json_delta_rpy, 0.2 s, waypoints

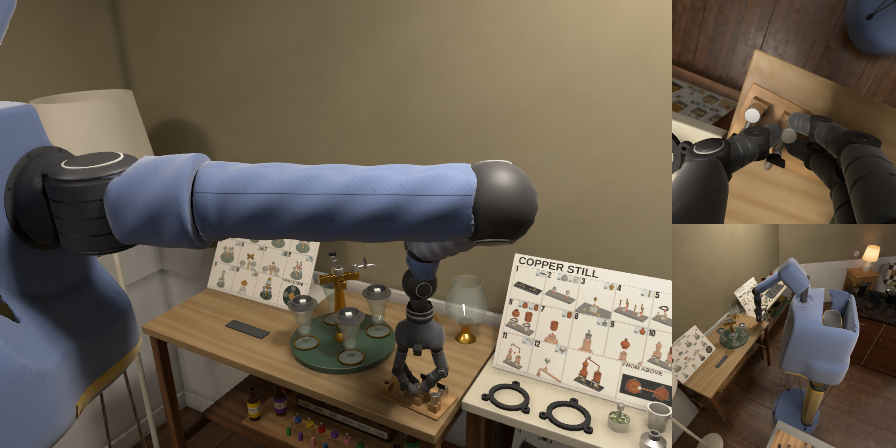R 555 -600 62, 0 0 -100, -11 99 0, 4, tips 0 -13 176, 15 14 178, -15 13 178. Base. Camera -539 -864 891, 87 36 -35, 36 -93 -6

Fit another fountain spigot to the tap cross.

{"arm": {"position": {"x": 1.6, "y": 5.0, "z": 27.3}, "rotation": {"roll": -0.4, "pitch": -0.1, "yaw": 3.5}, "grip": 0.00, "thumb": {"thumb_x": 0.0, "thumb_y": 9.4, "thumb_z": -4.0}, "index": {"index_x": 0.0, "index_y": -7.9, "index_z": -2.9}, "middle": {"middle_x": 0.0, "middle_y": -8.5, "middle_z": -3.0}}}
